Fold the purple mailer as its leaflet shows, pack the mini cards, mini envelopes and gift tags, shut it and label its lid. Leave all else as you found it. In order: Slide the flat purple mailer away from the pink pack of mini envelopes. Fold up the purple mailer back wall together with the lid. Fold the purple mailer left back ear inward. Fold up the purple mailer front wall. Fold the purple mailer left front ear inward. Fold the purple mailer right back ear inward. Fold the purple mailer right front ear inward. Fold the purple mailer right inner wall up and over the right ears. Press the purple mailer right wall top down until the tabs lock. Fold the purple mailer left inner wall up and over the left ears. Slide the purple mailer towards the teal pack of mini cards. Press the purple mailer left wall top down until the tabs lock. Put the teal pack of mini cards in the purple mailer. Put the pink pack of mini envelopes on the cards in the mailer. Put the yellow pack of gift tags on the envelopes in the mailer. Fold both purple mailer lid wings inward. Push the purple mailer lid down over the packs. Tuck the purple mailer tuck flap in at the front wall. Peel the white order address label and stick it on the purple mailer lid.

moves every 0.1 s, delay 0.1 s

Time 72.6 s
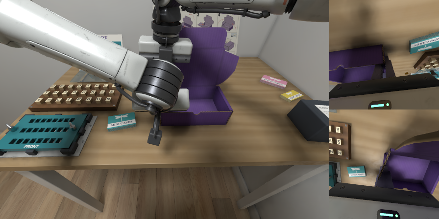C545 R495571339494600502600506503000e557503290 L494583335499579561400500497009e426500295 E504544

hold
hold
hold
R500511501
R500505501
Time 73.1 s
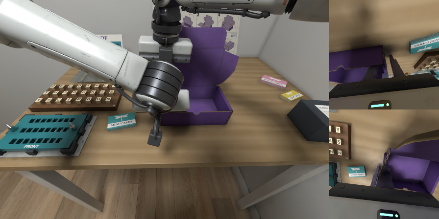C545 R495571339494600502600506503000e557503290 L494584335499579561400500497040e427500295 E504544

R505496502
R512484503
R524478502502500500500 L500498499
R536484499e532486489 L501495497499500500500
R544492497502500500500 L501488495498500500500
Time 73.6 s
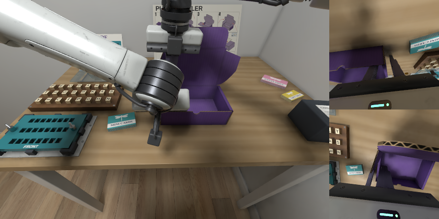C545 R502565339494600503600505503000e561501289 L494583334499579561400500497040e427499295 E504544

R547497496503500501500 L501478492496499500500
R547500496504500501500 L501471490494499500500
R548501496503500500500 L501468492492500500500
R542500496502500500500 L501471495491500500500
R531500497502500500500e526499486 L501478497492500500500
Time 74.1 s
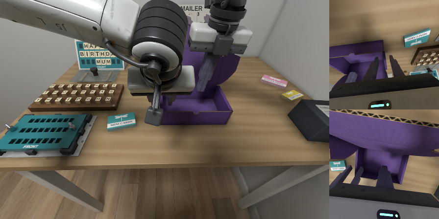C545 R528563337493599509600507503000e585498281 L495569330499585553400500497040e423495291 E504544

R524500498501502500500e517498488 L498487497494499500540
R521498498499506500500 L492494497495498500540
R527495498498511500500 L487498496494497499540e489500497
R539492498498517500500 L479500494491495499540e483502497
R547490497497522501536 L474499492488493499540e479505497
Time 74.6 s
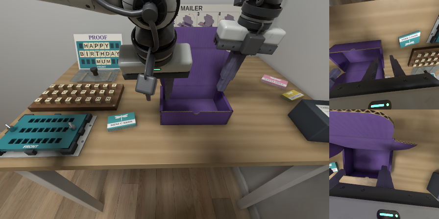C545 R543562336493599510599507491000e596498274 L491564328498591541400501493054e419494289 E504544

R547490497497526501500 L472499491487493499540e479507497
R539489499497531500500 L472501491489493499538e479507496
R528488501496537500500 L472504493491494499500e479507496
R518489502496542500500 L473507495494494500500
R513489503496544499500 L474511498497495500500
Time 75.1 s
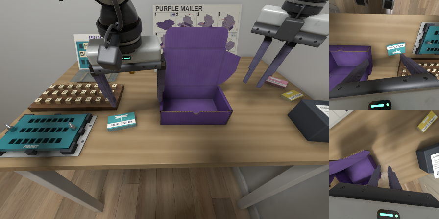C545 R563556336496600506577507437036e603497267 L475565324496598522402500481118e407497287 E504544

R512489502496544499500 L474513499499496500500
R510488503496544500500e487490501 L475514499500496500500
R509490502497537500500e488491501 L480512499500496501500
R507494501498526500500e493495502 L486508500
R504497501499515500500 L492504500500499500500
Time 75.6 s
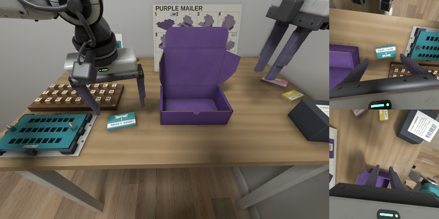C545 R569550337500600501512501401036e598491267 L463571323494598520404500473118e397502284 E504544

L497502500
R500500500500501499500
L500500500
R500500500500500500500
L499505501500500500490
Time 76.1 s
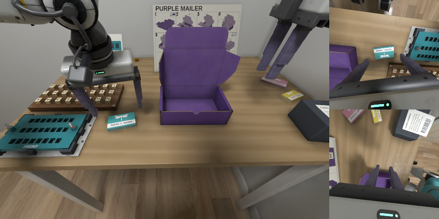C545 R569549337500600500503500400036e597491267 L462572323495598520404500473118e395503283 E504544

L499514502
L498523503
L498529504
L498527504e501508505
L499518502
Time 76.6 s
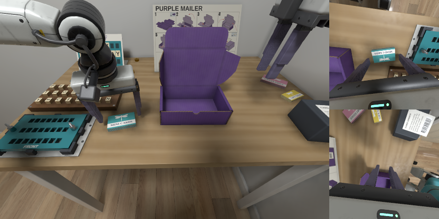C545 R569549337500600500503500400036e597491267 L461583324494598520404500473108e394507285 E504544

L500508500
L500503499
hold
hold
L500500500500500500471
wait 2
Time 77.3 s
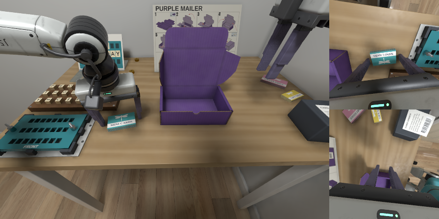C545 R569549337500600500503500400036e597491267 L461586324495598520404500473108e394508286 E504544

hold
hold
hold
L500496500
L500488500
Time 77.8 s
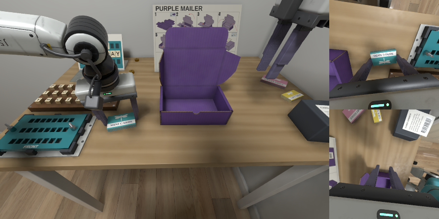C545 R569549337500600500503500400036e597491267 L461586324495598520404500473087e394508286 E504544

L505477499500500500490
L513467498500502500500
L523464499500504501500
L533465500500505501500
L541472502500506500500e536482508
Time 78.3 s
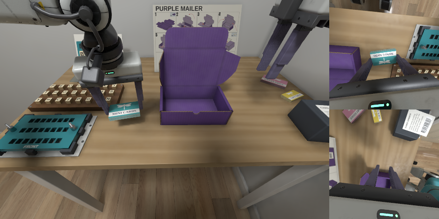C545 R569549337500600500503500400036e597491268 L468571324495598520403499477087e399503286 E504544

L546480505500506499500e540486510
L549489510500506499500e543493513
L550496514500507500500
L551501516501507500500
L551503517501506499500
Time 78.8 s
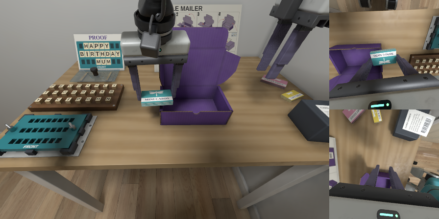C545 R569549337500600500503500400036e597491267 L494563329496598520401499488087e422497292 E504544

L550505517501505499500
L548507517501504499500
L540507514501503499500
L528505510
L515503506501501499500
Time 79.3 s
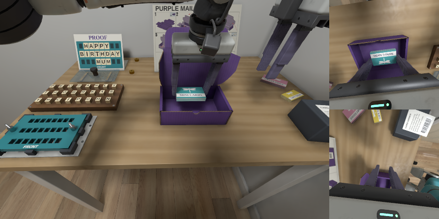C545 R569549337500600500503500400036e597491267 L518566337498598520400499496087e447502296 E504544

L506501503
hold
hold
hold
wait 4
L499506501
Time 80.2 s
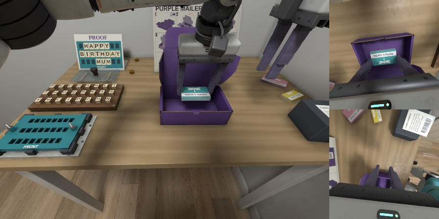C545 R569549337500600500503500400036e597491267 L521567338499598521400500497087e451504296 E504544

L499513502
L500523504e500507503
L500529506
L500530505
L500528504
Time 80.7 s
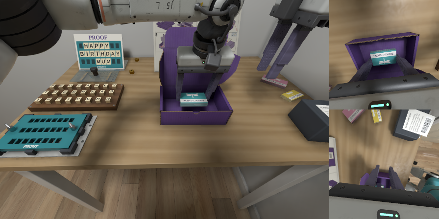C545 R569549337500600500503500400036e597491267 L521576340499598520400500497087e451507298 E504544

R500500500 L500520503
L500512501500500500515
hold
hold
L500500500
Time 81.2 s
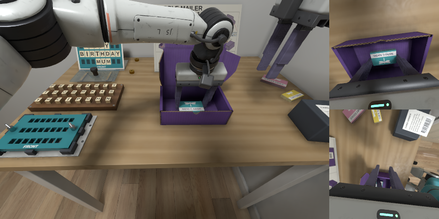C545 R570549337500600500503500400036e597491267 L521585341499598521400500497087e451511300 E504544

hold
hold
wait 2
R506502503501498499540 L500492500
R513504507502496498540 L500481500
R522507511504493496540e510509501 L499468500
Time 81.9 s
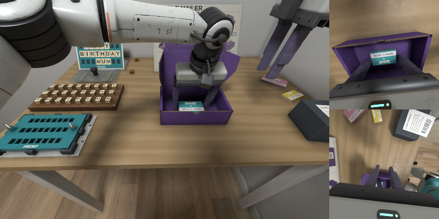C545 R570550337501600501504501400036e597491267 L521584341499598520400500497102e451511299 E504544

R530509515506490494540e513512500 L495459499500499500500
R535510518506488493540 L484461497500495499500
R536510519506487492540 L472470494499492499500
R536511519506487492540e513513499 L460480492498489498500
R537511519506488492540e514515499 L451487490498486498500
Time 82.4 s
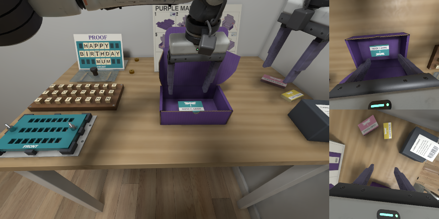C545 R586554346510599511524509403086e603496267 L514565339499598520400501490102e445502297 E504544

R537510519506488491521 L447490489498485497500
R536510519505488491500 L448490489497485497460e451490489
R536510519505489490500 L452490490497482498460
R536511520505489490500e509513500 L459490493496477498460
R531511524505488490500e507517503 L470490496495469497460
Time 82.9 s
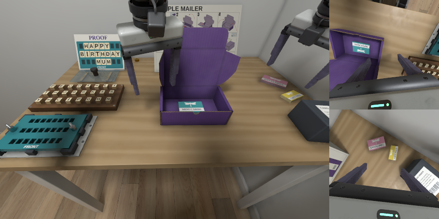C545 R607560356522595524547512412128e608503267 L487559334500599517408506462090e419497292 E504544

R525511529504488490500 L480489500495461497467
R518512533504489489500 L485489501495457497500
R513512536504489489500 L488489502495457497500
R511512537504490489500 L489489502495457497500e503492495
R509511535503491489500 L490490502495460497500e502492495
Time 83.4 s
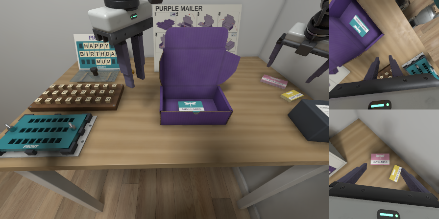C545 R619567372532587537567506426128e607510273 L475553333498600507455505411036e414494288 E504544

R506508527503493492500 L493492501496470498500
R503505518502495495500 L495495501498480498500
R502502509 L498497500499490499500
R500501503501499499500
hold
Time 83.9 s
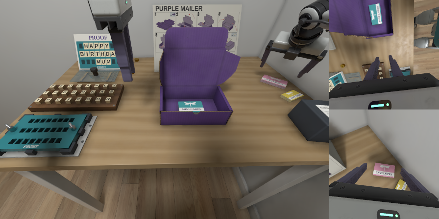C545 R622571385538581544575500434128e601515280 L472549334500600500503500400036e414492286 E504544

hold
R500499500
hold
R501505501500501500490
R504515502
R506524503500501500500
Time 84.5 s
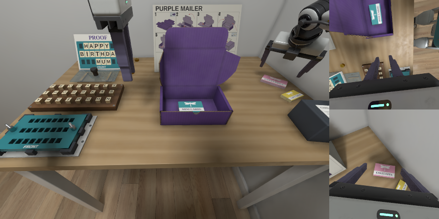C545 R622571385539581544575500434128e601515280 L472549334500600500503500400036e414492286 E504544

R507529503500501500500
R505526503500501500500
R503518503
R501509502
hold
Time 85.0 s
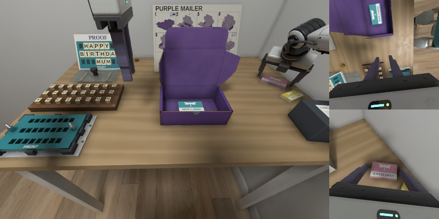C545 R625584386539581543574500433118e601522282 L472549334500600500503500400036e414492286 E504544

hold
R500500500500500500471
hold
hold
hold
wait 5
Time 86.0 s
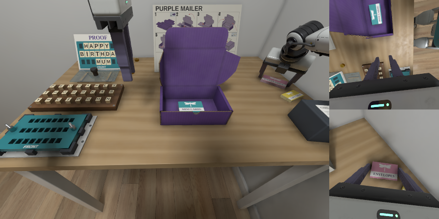C545 R625585387539581544574500433098e601522283 L472549334500600500503500400036e414492286 E504544

hold
R500499499
R499492498
R498483496
R494473488500497500500
R491467479500495500500
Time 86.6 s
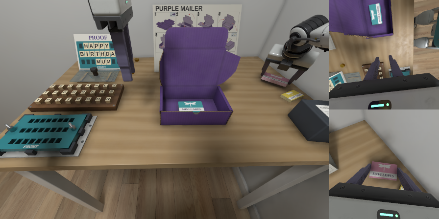C545 R624580385539581544574500433097e601520282 L472549334500600500503500400036e414492286 E504544

R489467468500492500500 L500500500
R485473460499489500500
R482477457499487500500e533495457
R477481460499488501500
R467488465499490501500
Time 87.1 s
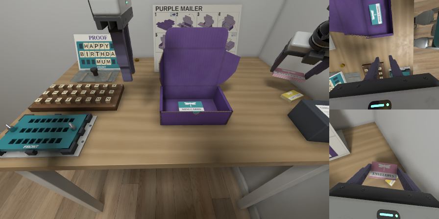C545 R616565366531581551586500448097e617512263 L472550334500600500503500400036e414492287 E504544

R458494470499490500500
R453498474499491500500
R451500475499492501500
R450501476500492501500e498493497
R449501476500491500500e496491499
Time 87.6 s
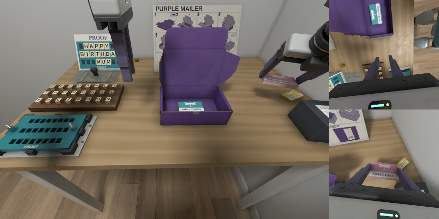C545 R593562351522581555593500463097e622511253 L472550334500600500503500400036e414492286 E504544

R449501476499491500500e494491503
R450501476499492501500e492490506
R449500480499491501500
R447500485499490500500
R446501491500490500500
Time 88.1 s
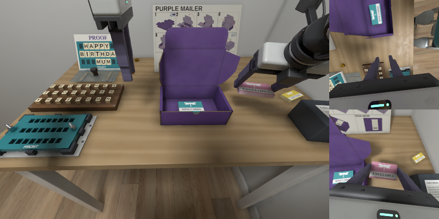C545 R565562339512581557598500479097e619506255 L472549334500600500503500400036e414492287 E504544

R445501497500489500500e476485521
R444502499500489501500
R444503500500491501500
R446506501500492501500
R451507501500493500500
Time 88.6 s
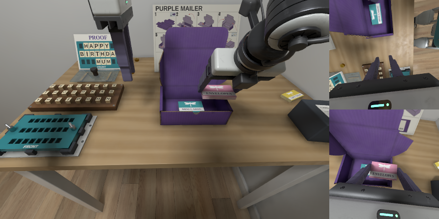C545 R535563337502581559600500497097e604498267 L472549334500600500503500400036e414492286 E504544

R463506501500495500500e474494516
R476503501
R489501500500499501500
R497500500
hold
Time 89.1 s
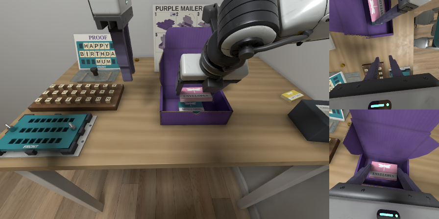C545 R521566337498581558600500503097e592496275 L472549334500600500503500400036e415492286 E504544

hold
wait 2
R501500499
R501500498
hold
R500499500
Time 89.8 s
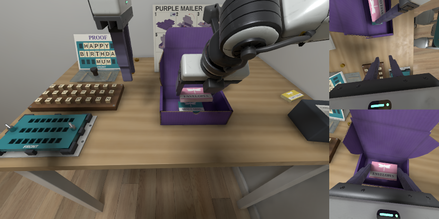C545 R521566337498581558600500503097e592496275 L472549334500600500503500400036e414492286 E504544

hold
hold
R500508502
R500517504
R500527506
R499531507
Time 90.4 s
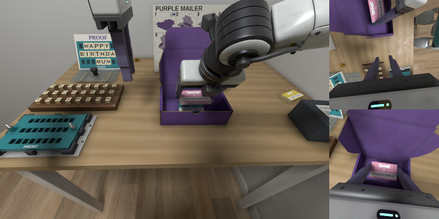C545 R521570338498581559600500503097e592498277 L472549334500600500503500400036e414492286 E504544

R499526505
R500517502500500500515
R500508500
hold
hold
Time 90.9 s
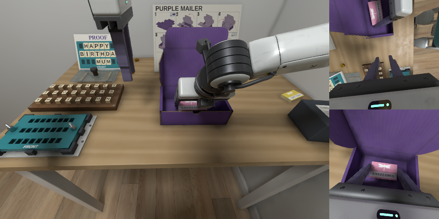C545 R521580340498581558600500503097e591503281 L472549334500600500503500400036e414492286 E504544

hold
hold
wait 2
R500491498
R501482497500500500460
R506472495499501500500e507486487
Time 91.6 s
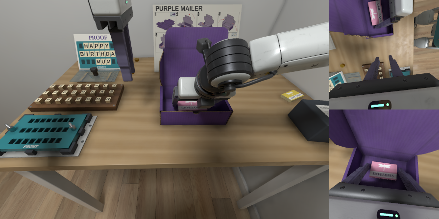C545 R521579340498581558600500503112e591502280 L472549334500600500503500400036e414492286 E504544

R515467494496502500500e512485482
R529470495491505500500
R542480497488507501500
R551488498488510501500
R555493499491512500500
